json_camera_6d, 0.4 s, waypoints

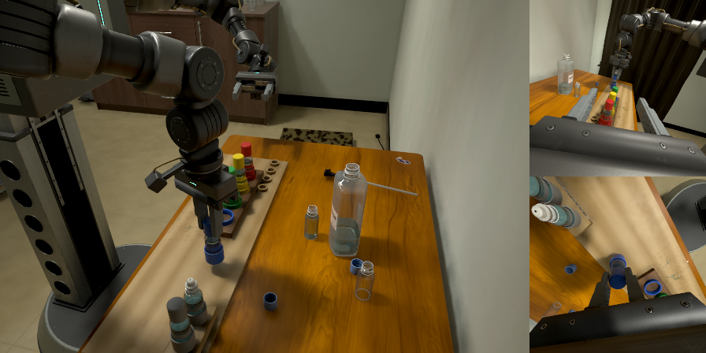R -100 90 723, 2 84 55, -77 -34 54, 25. L -37 -212 1032, -14 55 -82, -99 -7 12, 70. Base. Camera 590, -2 -84 -55
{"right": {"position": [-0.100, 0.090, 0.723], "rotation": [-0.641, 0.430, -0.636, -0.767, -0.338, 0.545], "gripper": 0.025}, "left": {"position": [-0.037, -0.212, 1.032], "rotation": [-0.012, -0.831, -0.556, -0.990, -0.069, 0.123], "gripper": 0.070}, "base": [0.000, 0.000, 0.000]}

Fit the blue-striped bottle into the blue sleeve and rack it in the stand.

{"right": {"position": [-0.098, 0.024, 0.782], "rotation": [-0.640, 0.429, -0.637, -0.768, -0.339, 0.544], "gripper": 0.010}, "left": {"position": [-0.037, -0.212, 1.033], "rotation": [-0.012, -0.832, -0.555, -0.990, -0.069, 0.124], "gripper": 0.070}, "base": [0.000, 0.000, 0.000]}
